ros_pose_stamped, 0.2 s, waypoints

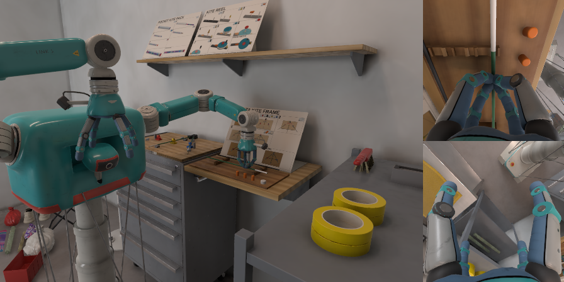R 395 -142 269, 0 0 -100, 0 100 0, 126, tips 0 -73 123, 72 0 123, 0 72 123, -72 0 123. L 408 517 43, 0 0 -100, 63 -78 0, 0, tips 0 5 121, 7 0 122, 0 -7 122, -7 0 121. Base. Camera 936 -492 431, -56 79 -24, 81 58 0
right_pose: {position: {x: 0.3945, y: -0.1420, z: 0.2694}, orientation: {x: 0.000, y: -1.000, z: 0.000, w: 0.001}}
right_gripper: {position: 0.1261}
right_thumb: {thumb_x: 0.0000, thumb_y: -0.0726, thumb_z: 0.1232}
right_index: {index_x: 0.0724, index_y: 0.0000, index_z: 0.1233}
right_middle: {middle_x: 0.0000, middle_y: 0.0724, middle_z: 0.1233}
right_ring: {ring_x: -0.0724, ring_y: 0.0000, ring_z: 0.1233}
left_pose: {position: {x: 0.4077, y: 0.5168, z: 0.0433}, orientation: {x: 0.942, y: 0.335, z: -0.002, w: 0.001}}
left_gripper: {position: 0.0000}
left_thumb: {thumb_x: 0.0000, thumb_y: 0.0054, thumb_z: 0.1210}
left_index: {index_x: 0.0073, index_y: 0.0000, index_z: 0.1216}
left_middle: {middle_x: 0.0000, middle_y: -0.0074, middle_z: 0.1215}
left_ring: {ring_x: -0.0067, ring_y: 0.0000, ring_z: 0.1215}
base: {forward: 0.0000, left: 0.0000, turn_left: 0.000}

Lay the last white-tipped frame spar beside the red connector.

right_pose: {position: {x: 0.3945, y: -0.1420, z: 0.2695}, orientation: {x: 0.000, y: -1.000, z: 0.000, w: 0.001}}
left_pose: {position: {x: 0.4085, y: 0.5171, z: 0.0861}, orientation: {x: 0.942, y: 0.336, z: -0.001, w: -0.004}}
left_thumb: {thumb_x: 0.0000, thumb_y: -0.0194, thumb_z: 0.1001}
left_index: {index_x: -0.0275, index_y: 0.0000, index_z: 0.0877}
left_middle: {middle_x: 0.0000, middle_y: 0.0263, middle_z: 0.0876}
left_ring: {ring_x: 0.0271, ring_y: 0.0000, ring_z: 0.0877}
base: {forward: -0.0002, left: 0.0000, turn_left: -0.001}
